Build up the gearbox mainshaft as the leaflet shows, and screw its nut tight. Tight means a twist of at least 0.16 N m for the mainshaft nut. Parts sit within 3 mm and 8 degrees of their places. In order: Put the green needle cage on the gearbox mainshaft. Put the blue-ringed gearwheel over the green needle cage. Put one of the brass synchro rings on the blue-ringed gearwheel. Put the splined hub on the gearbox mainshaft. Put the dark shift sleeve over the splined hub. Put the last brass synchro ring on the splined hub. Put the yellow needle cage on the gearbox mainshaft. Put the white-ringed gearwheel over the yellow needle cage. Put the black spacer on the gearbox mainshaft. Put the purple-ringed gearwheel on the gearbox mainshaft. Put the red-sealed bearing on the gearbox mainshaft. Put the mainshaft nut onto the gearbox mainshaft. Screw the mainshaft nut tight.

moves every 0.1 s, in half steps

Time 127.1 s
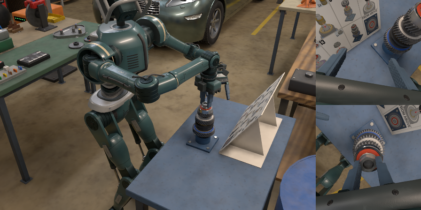C533 R554689540500600500553500415029e492644498 L576701570511571430401500484085e552686678

R500500500500612500500
R500500500500612500500
R500500500500612500500
R500500500500612500500
R500500500500612500500
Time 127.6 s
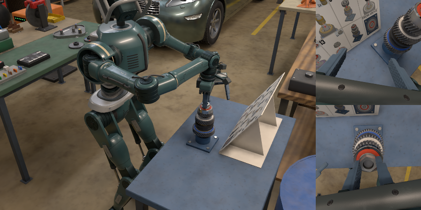C533 R554689540501600501457501410029e492644498 L576701570511571430401500484085e552686678

R500500500500612500500
R500500500499612502500
R500500500499612502500
R500500500500612500500
R500500500500612500500
